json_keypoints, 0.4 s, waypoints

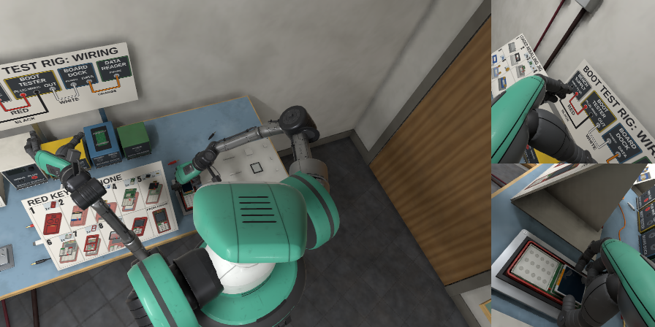R 426 -77 18, 0 -1 -100, 22 98 -1, 23, tips 16 20 107, 17 72 108, 7 45 63, -10 43 56, -22 41 51. L 541 238 460, 86 -44 -27, -47 -88 -4, 96, tips 15 12 123, 21 -106 124, 4 -106 125, -13 -107 122, -28 -104 102. Base. Camera -147 215 1326, 36 -36 -86, -56 -82 11
{"right": {"points": [426.6, -76.5, 137.6, 421.5, -98.3, 17.7, 430.9, -56.2, 17.4], "thumb": [16.3, 20.3, 106.8], "index": [16.6, 72.1, 108.3], "middle": [6.6, 44.8, 63.0], "ring": [-9.9, 43.0, 55.9], "little": [-21.7, 41.1, 50.8]}, "left": {"points": [437.8, 291.3, 491.9, 513.7, 187.2, 457.7, 567.8, 289.8, 462.2], "thumb": [15.1, 12.0, 123.1], "index": [21.1, -105.6, 124.2], "middle": [4.0, -106.2, 125.3], "ring": [-12.6, -106.9, 121.5], "little": [-28.1, -104.4, 102.2]}, "base": [0.0, 0.0, 0.000]}

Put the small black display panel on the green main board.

{"right": {"points": [430.4, -79.9, 133.5, 423.5, -90.5, 13.3, 429.6, -63.4, 13.8], "thumb": [16.3, 26.4, 105.1], "index": [17.7, 65.1, 105.5], "middle": [6.6, 44.3, 63.6], "ring": [-10.0, 43.2, 55.8], "little": [-20.9, 40.3, 51.5]}, "left": {"points": [437.8, 291.9, 491.8, 513.7, 187.7, 457.7, 567.7, 290.3, 462.1]}}
